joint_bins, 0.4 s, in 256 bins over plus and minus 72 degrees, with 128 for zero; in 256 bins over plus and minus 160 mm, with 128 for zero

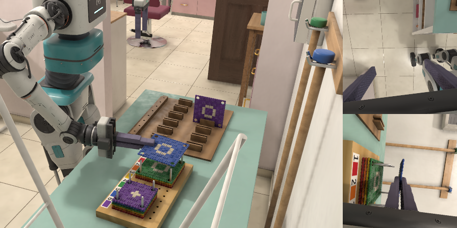R joints 32 85 -93 104 -81 -61 73, 471 -468 115, 100 2 -3, 3 -5 100, 5. L joints 93 98 -75 143 104 -101 47, 241 350 222, 0 0 -100, 0 -100 0, 128. Torso joints 391. Base. Camera 668 -1453 775, -12 87 -48, 98 17 6

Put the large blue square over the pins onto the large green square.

126 125 127 121 121 124 131 1 128 128 128 128 128 128 128 255 128 128 128 128
